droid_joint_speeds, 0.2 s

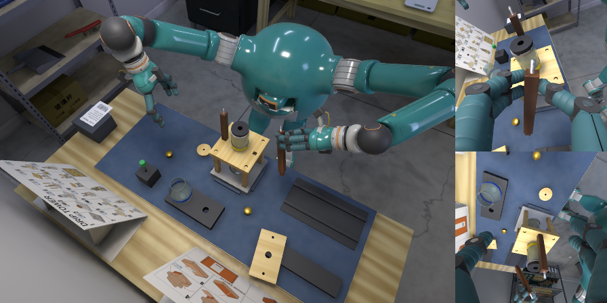R joints 147 77 -78 75 127 -114 -149, 490 -247 342, -6 25 -97, -97 -23 0, 100, tips 0 -59 145, 12 58 147, -12 58 147. L joints 170 86 -129 108 -4 57 173, 442 91 294, -8 -86 -51, -89 29 -35, 11, tips 0 15 144, 12 -13 147, -12 -14 146. Torso joints 358. Base. Camera 913 129 943, -48 -22 -85, -37 93 -3

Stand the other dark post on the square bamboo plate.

[-0.02, 0.00, 0.00, 0.01, 0.00, 0.01, 0.00, 0.21, 0.000, 0.000, 0.000, 0.000, 0.000, 0.000, 0.000, 0.000, 0.000, -0.12, -0.36, -0.08, -0.13, 1.27, -0.16, -0.03, 1.00, 0.000, 0.000, 0.000, 0.000, 0.000, 0.000, 0.000, 0.000, 0.000, 0.005, 0.000, 0.000, 0.00]
